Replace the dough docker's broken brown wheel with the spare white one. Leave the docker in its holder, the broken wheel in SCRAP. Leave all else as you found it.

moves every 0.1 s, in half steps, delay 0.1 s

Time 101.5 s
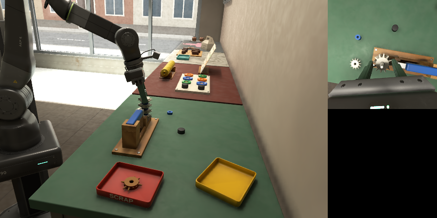C523 R485578462529596502508500400054e389473456

R500500498500500500510
R500500498500500500509
hold
R498498498
R498494498
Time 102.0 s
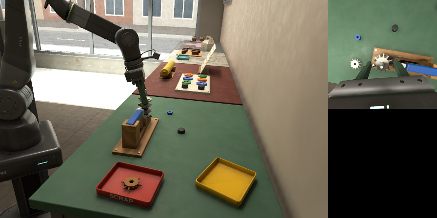C523 R485578462529596502508500400064e389473456

R498478500
R500458502
R506442508
R517442519500496500500
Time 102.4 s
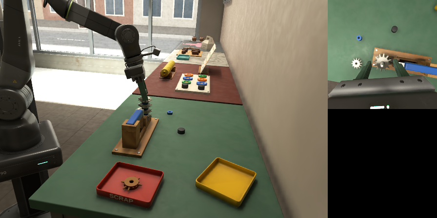C523 R485573462529596502508500400063e387472455

R534482540502490500500
R549530558502484498500
R557556565502480496500
R555562565502480496500
